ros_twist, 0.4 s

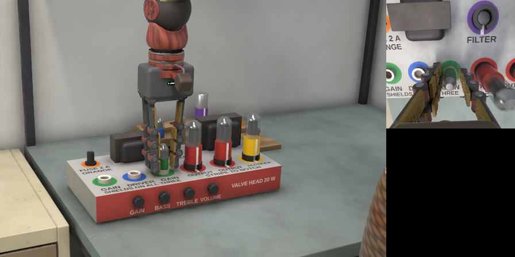R 581 228 83, 0 1 -100, -1 -100 -1, 31. Base. Camera -405 690 505, 84 -44 -32, -46 -89 3

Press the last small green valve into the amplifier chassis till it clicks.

twist: {linear: {x: 0.001, y: 0.002, z: 0.100}, angular: {x: 0.00, y: 0.00, z: 0.00}}
gripper: {position: 0.031}
cmd_vel: {linear: {x: 0.000, y: 0.000}, angular: {z: 0.000}}
